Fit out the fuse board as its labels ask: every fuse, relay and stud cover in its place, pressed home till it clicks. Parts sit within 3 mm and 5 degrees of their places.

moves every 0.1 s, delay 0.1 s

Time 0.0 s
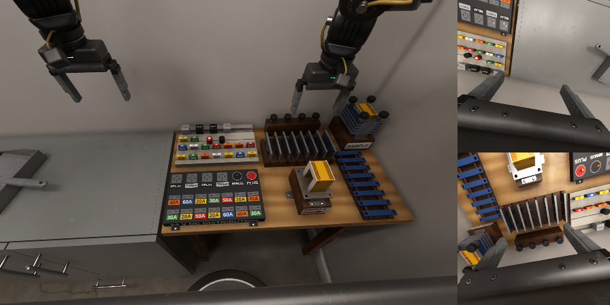C552 R560594362500600500400500495110e600509317 L421578353500600500400500495110e392497299

hold
R500499500 L500498500
R500495500e500495500 L500495500e500495500
R500489500e500489500 L500490500e500489500
R500484499e500484500 L500484499e500484500
R500480499e500480500 L500479499e500480500
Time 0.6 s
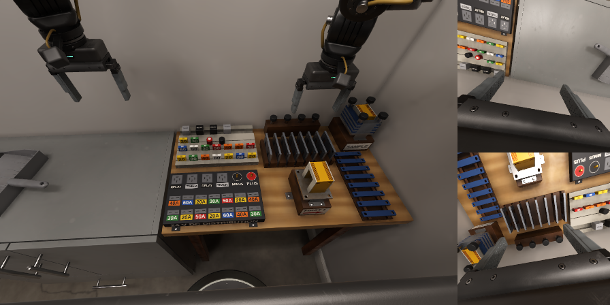C552 R560594362500600500400500495110e600509316 L421578353500600500400500495110e392497299

R500475499e500477500 L500475499e500477499
R500472500e500475499 L500472500e501475499
R500473500e499476499 L500473500e501476499
R500477500e499478500 L500477500e501478500
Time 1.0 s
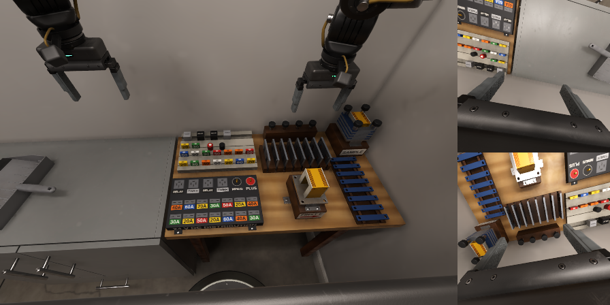C552 R560593361500600500400500495110e600508316 L421577353500600500400500495110e392496298

R500479500e500479500 L500480500e500479500
R500479500e500478500 L500479500e500479500
R500479500e500478500 L500479500e500478500
R500478500e500478500 L500477500e500478500
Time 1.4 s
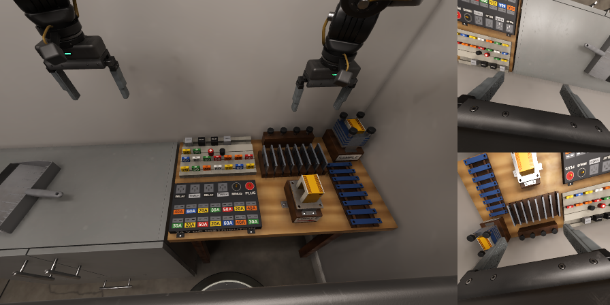C552 R560592361500600500400500495110e600508316 L421576353500600500400500495110e392496298

R500478500e500479500 L500478500e500479500
R500478500e500479500 L500479500e500479500
R500480500e500479500 L500481500e500479500
R500479500e500478500 L500479500e500478500
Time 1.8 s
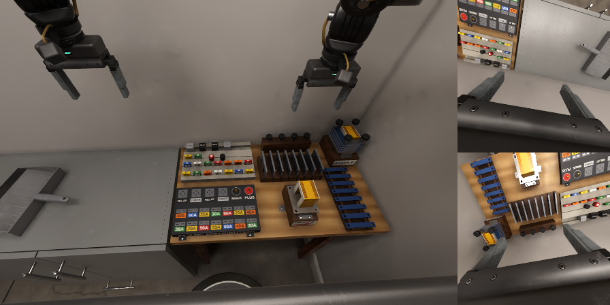C552 R560592362500600500400500495110e600508316 L421576354500600500400500495110e392496298

R500479500e500478500 L500478500e499478500
R500478499e500478500 L500477499e499478500
R500478499e500478500 L500478499e500478500
R500477500e500478500 L500478500e500478500
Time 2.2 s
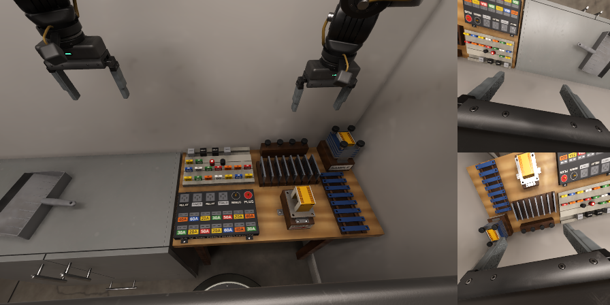C552 R560592362500600500400500495110e600508316 L421577353500600500400500495110e392496298

R500478500e500478500 L500478500e500478500
R500478500e500478500 L500478500e500478500
R500479500e500479500 L500479500e500478500
R500478500e500479500 L500478500e500478500
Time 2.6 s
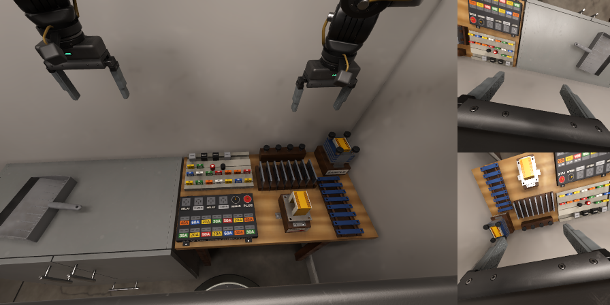C552 R560592361500600500400500495110e600508316 L421577353500600500400500495110e392496298

R500478500e500479500 L500478499e500478500
R500480500e500479500 L500479499e499479501
R500483500e501481501 L500483500e498481502
R500489499e501486502 L500489500e498486502
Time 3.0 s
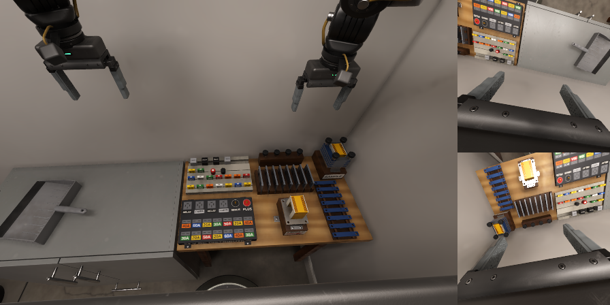C552 R560592362500600500400500495110e600508316 L421577353500600500400500495110e392496298

R500495500 L500495500
R500499500
hold
hold
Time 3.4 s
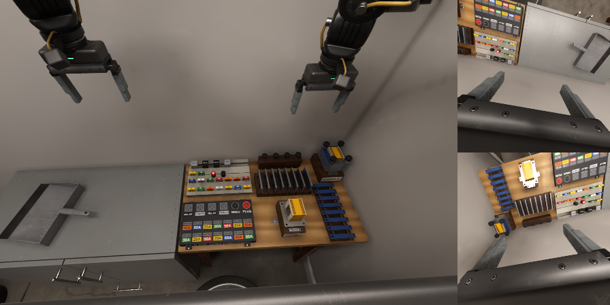C552 R560594362500600500400500495110e600509317 L421579353500600500400500495110e392497299

hold
hold
B499500503
B498500509
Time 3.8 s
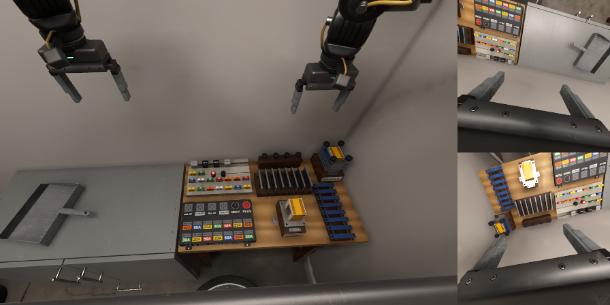C552 R560594362500600500400500495110e600509317 L421578353500600500400500495110e392497299

B496500517
B494500525
B492500532
R498498499 B491500538
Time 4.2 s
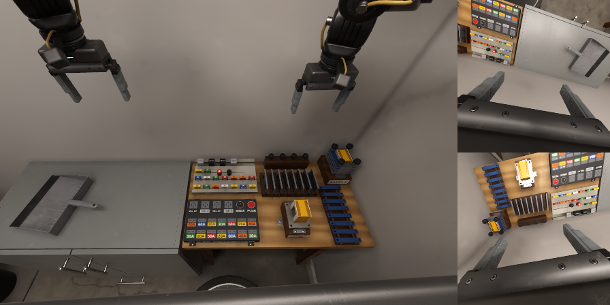C552 R560594361500600500400500495110e601509315 L421578353500600500400500495110e392497300

R498499499 L498499498 B490500544
B488499551
B486499557
R499499499 B485499561
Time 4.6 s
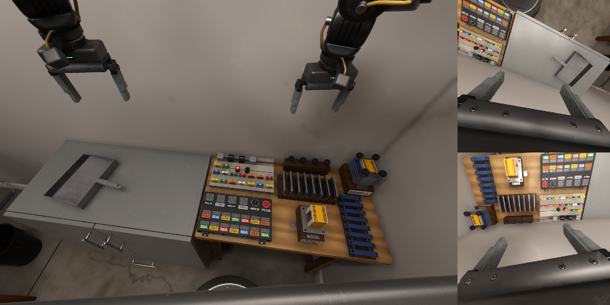C552 R560594362500600500400500495110e602509315 L420578353500600500400500495110e393497301

B484499567
R499498499 L499499498 B483499571
B482499575
B481499577
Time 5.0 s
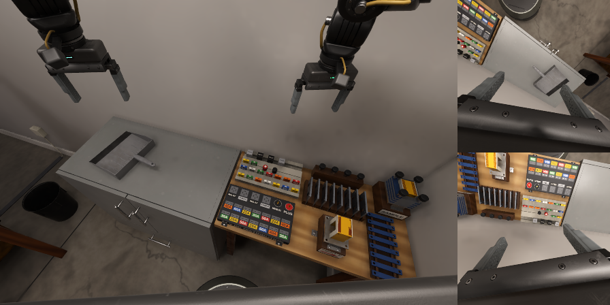C552 R560594362500600500400500495110e603509315 L420578353500600500400500495110e394497302

R500500499 L500500499 B481498579
B481498581
B480498582
B480498582
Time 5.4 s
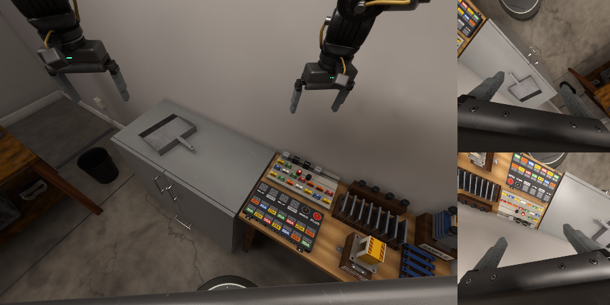C552 R560594362500600500400500495110e603509315 L420578353500600500400500495110e394497303

R500499499 B480498582
B480498580
B481498578
B482498576
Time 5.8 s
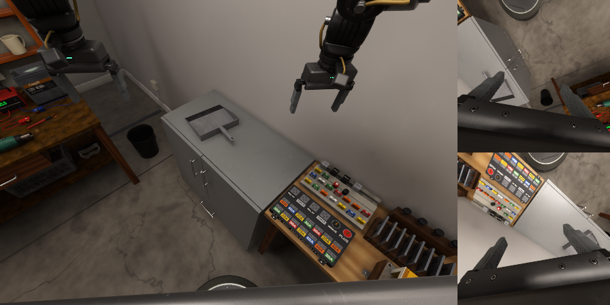C552 R560594362500600500400500495110e603509315 L420578353500600500400500495110e394497303

B482498573
B483499569
R501500499 B485499564
B486499561
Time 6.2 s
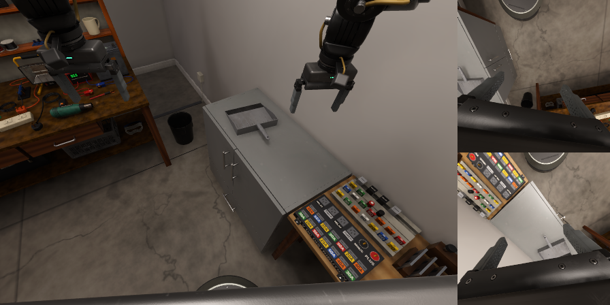C552 R560594362500600500400500495110e602509316 L420578353500600500400500495110e394497302

R502500500 B487499556
B488499548
B490499543
L502499500 B491499537
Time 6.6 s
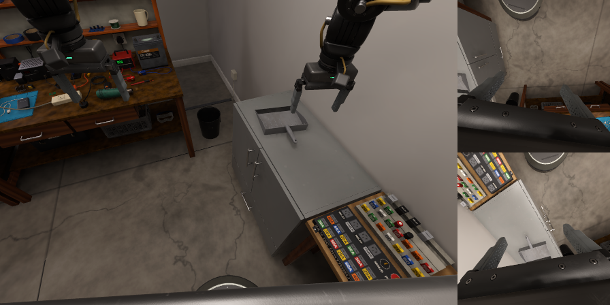C552 R560594362500600500400500495110e602509316 L420578353500600500400500495110e393497301

B493499530
R502501500 L502500501 B495499523
B497499515
R502501500 L502500502 B498499508
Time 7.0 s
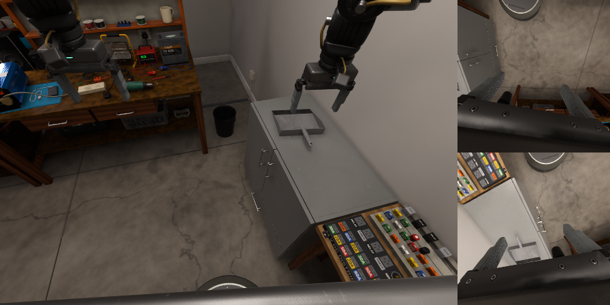C552 R560594362500600500400500495110e601509317 L421578353500600500400500495110e392497300

B503499503
B512499501
B524499501
B535500504
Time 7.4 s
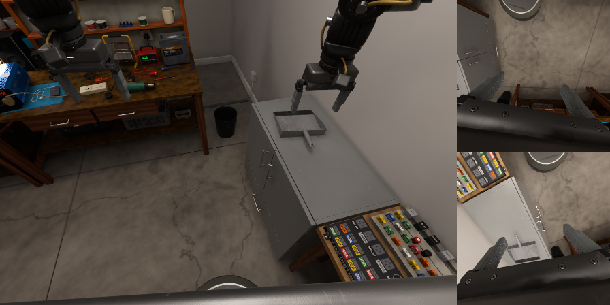C552 R560593362500600501400500495110e600509318 L421578354500600500400500495110e392497299

B544500507
B552500506
B556500505
B558501505
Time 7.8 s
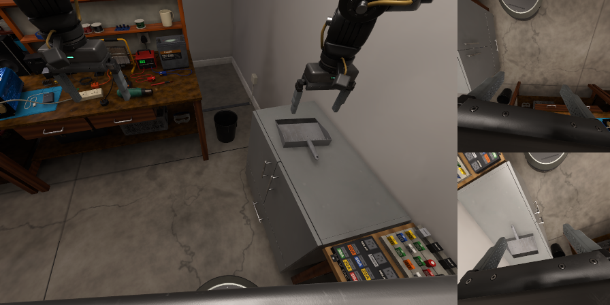C552 R560594361500600500400500495110e601509313 L421578353500600500400500495110e392497295

B558501504
L501499498 B556501502
B551501502
B542501502
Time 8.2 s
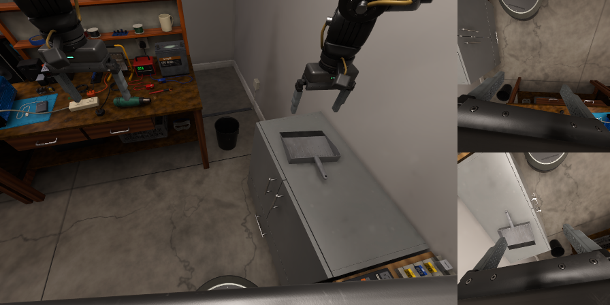C552 R560594361500600500400500495110e600509314 L421578353500600500400500495110e392497296

B533501500
B522501499
B511501499
B503501495
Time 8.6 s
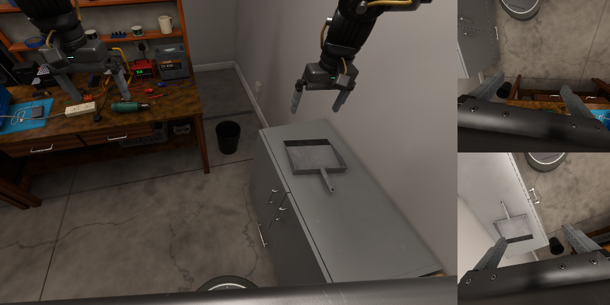C552 R560594361500600500400500495110e600509315 L421579353500600499400500495110e392497297

B499501486
B499501474
R503500501 L502500501 B500501463
B500501454
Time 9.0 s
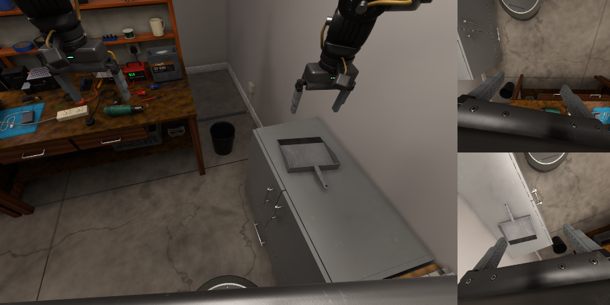C552 R560594362500600500400500495110e599509319 L421578354500600500400500495110e391497298

L503500503 B500501445
R502500499 L503499500 B500501438
L502499498 B500501433
R501499497 B500501427
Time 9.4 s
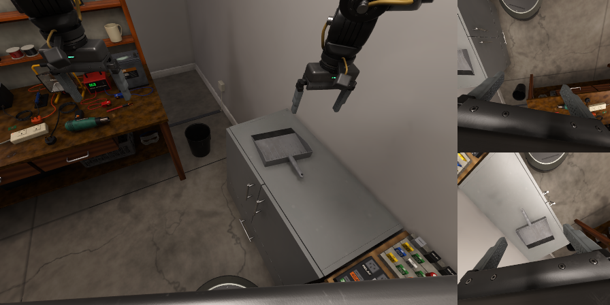C552 R560594361500600500400500495110e598509319 L421578353500600500400500495110e390497296

B500501423
B500501423
L501500501 B500501422
B501501424
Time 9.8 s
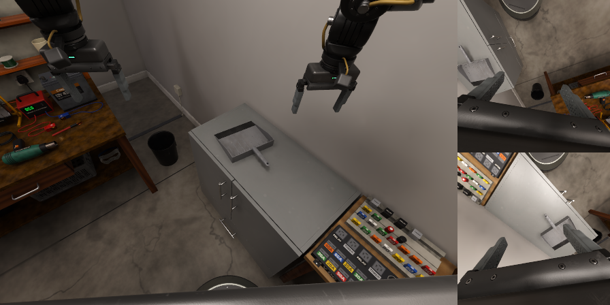C552 R561594361500600500400500495110e598509319 L421578354500600500400500495110e390497296

B501501427
B500501434
B500501440
L498500498 B500501447
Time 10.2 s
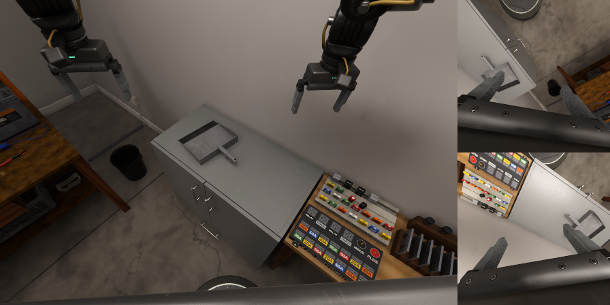C552 R561594361500600500400500495110e598509319 L421578354500600500400500495110e390497296

B501501456
R498500500 L498500499 B501501467
B501501478
R497500501 B500501489
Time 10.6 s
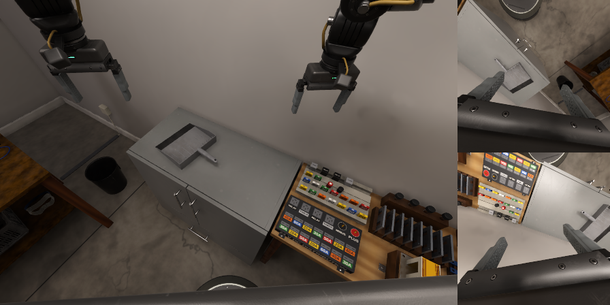C552 R560594361500600500400500495110e599509317 L421578354500600500400500495110e391497298

R497499500 L497500499
hold
hold
hold
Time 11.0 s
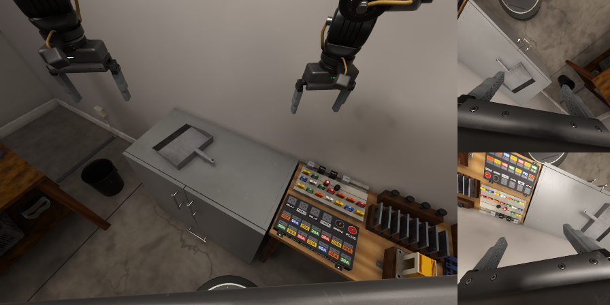C552 R560594362500600500400500495110e600509317 L421578353500600500400500495110e392497299

hold
R502501499500500500460 B500500500
R503506495500500500460
R505513490500501500460
